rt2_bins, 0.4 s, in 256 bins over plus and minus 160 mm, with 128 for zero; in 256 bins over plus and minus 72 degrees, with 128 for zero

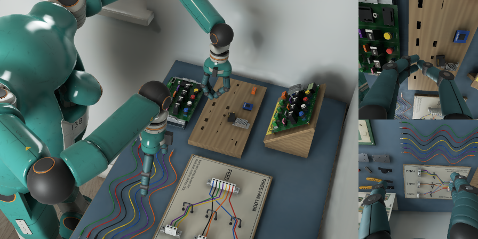R 401 -179 262, 0 0 -100, 0 100 0, 126, tips 0 -75 146, 12 74 147, -12 74 147. L 466 351 90, -1 0 -100, 100 -7 -1, 0, tips 0 6 145, 12 -6 147, -12 -6 147. Base. Camera 654 -1151 1357, -14 72 -68, 97 24 5

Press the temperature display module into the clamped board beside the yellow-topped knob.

0 128 128 128 128 128 128 0 128 128 128 128 128 128 128 128 128 145 122 129 129 127 135 199 128 143 128 128 114 128 128 113 128 128 128 128
